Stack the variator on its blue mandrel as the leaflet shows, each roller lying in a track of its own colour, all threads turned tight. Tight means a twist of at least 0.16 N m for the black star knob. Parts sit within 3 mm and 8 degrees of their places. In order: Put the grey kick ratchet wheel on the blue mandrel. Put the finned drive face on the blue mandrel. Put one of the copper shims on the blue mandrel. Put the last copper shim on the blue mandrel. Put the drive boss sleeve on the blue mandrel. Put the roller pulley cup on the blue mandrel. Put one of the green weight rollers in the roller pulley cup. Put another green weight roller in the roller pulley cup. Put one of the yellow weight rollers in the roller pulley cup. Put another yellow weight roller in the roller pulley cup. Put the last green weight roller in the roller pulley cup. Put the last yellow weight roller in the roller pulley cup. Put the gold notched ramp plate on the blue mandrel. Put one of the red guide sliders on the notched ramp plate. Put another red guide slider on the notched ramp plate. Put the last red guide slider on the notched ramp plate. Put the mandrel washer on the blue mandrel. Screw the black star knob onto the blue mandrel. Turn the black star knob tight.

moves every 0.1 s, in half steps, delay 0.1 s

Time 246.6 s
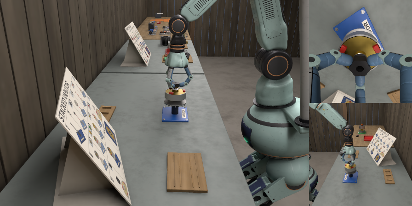C521 R522594540499600500544500410027t500477631i519510632m482510632e591477537

R497500500500592500500t500504498i492495495m508495495
R497500500500608500500i492496496
R497500500500610500500i492496496m507495496
R499500501500608500500t500504498
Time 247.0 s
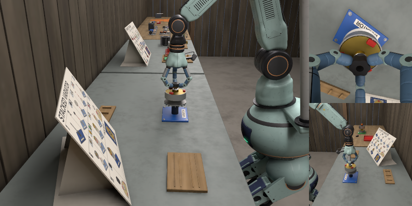C521 R522594540499600501481500402028t500476632i519510632m482510632e591477537

R497500503500610500500i493497496m506496496
R497500503500610500500
R497500503500610500500
R500500503500610500500
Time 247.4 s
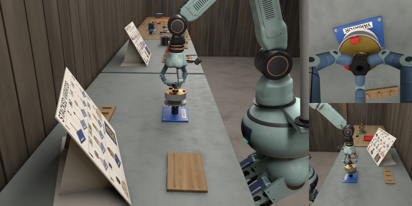C521 R522594540500600501420500440028t500476632i519510632m482510632e590477537

R500500503500608500500
R500500503500610500500m506496497
R500500503500610500500
R500500503500610500500
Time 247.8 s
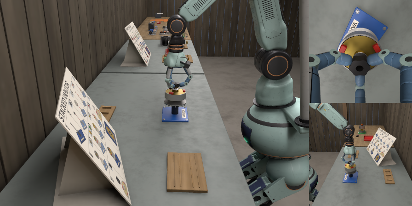C521 R522594541501600501404500528028t500476632i519510632m482510632e590477537

R500500503500610500500
R501500501500610500500
R501500501500610500500
R501500501500612500500
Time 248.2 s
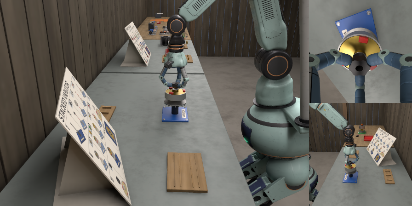C521 R522594541501600500446500584028t500476632i519509632m481509632e590477537

R501500501500610500500
R503500500500610500500
R503500500500610500500
R501500499500610500500
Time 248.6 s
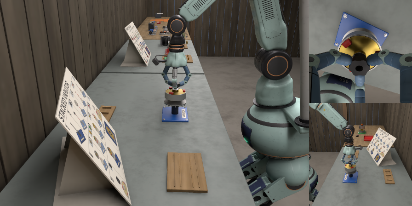C521 R523594541501600499527501596028t500476632i519509632m481509632e590477537

R501500499501610501500
R500500500500610500500
R500500500500600500500
R500500500500562500500
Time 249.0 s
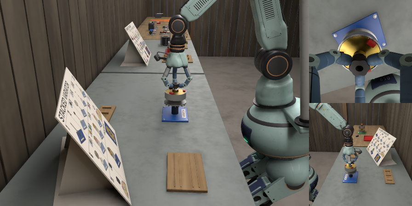C521 R523594541500600499593501536028t500476632i519510632m481509632e591477537

R500500500500522500500
hold
hold
Rt500503499i495498498m505497497
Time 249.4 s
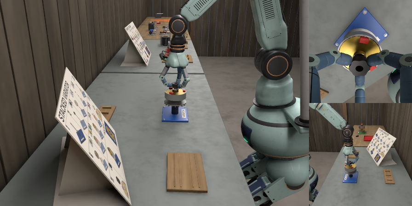C521 R523594540499600499598501518028t500476632i519510632m481509632e591477537

Rt500501499i498499499m502499499
Rt500499500i501500500m499500500
Rt500497500i503502500m497502500
Rt500495501i504503500m496502500
Rt500494500i506504500m494505500
Rt500498500i504503500m496504500
hold
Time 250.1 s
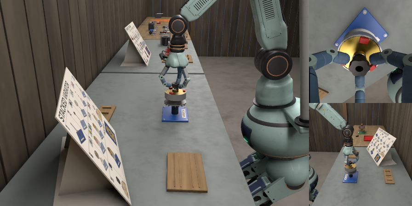C521 R523594541499600499598501518039t500470632i523512632m477512633e591477537

R500500500500492500500
R497498500500452500500
R497496500500408500500
R497498500500388500500
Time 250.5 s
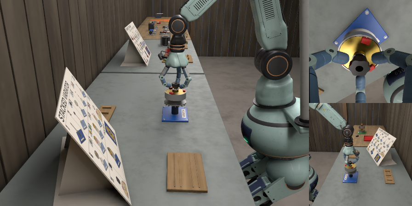C521 R523594541500600499594501533043t500470632i526514632m474515633e591477537

R499500501500382500500
R500500500500382500500
R500500500500384500500
R500500500500384500500
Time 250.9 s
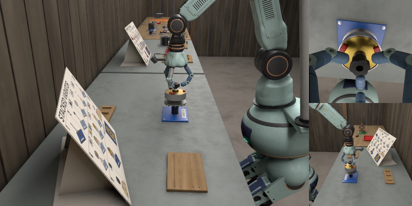C521 R522593541500600500525500597043t500470632i526514632m474515633e590477537

R500500500500384500500
R500500500500384500500
R500500500500382500500
R500500500500382500500
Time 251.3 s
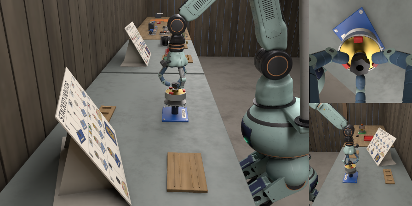C521 R522593541500600500451500587043t500470632i526514632m474515633e590477537

R500500500500382500500
R500500500500384500500
R500500500500384500500
R500500500501384499500
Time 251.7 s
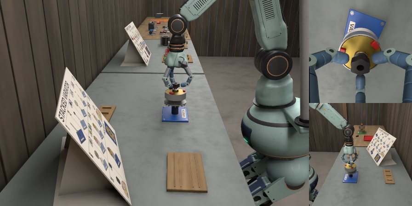C521 R522593541500600501400500505043t500470632i526514632m474515633e591477537

R500500500501384499500
R500500500500384500500
R500500500500384500500
R500500500500384500500
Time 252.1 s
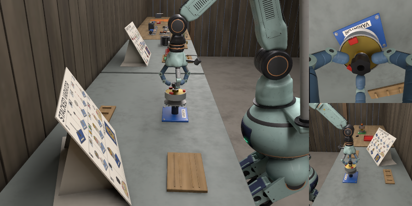C521 R522594541500600501425500434043t500470632i526514632m474515633e591477537

R500500500500382500500
R500500500500382500500
R500500500500384500500
R500500500500384500500
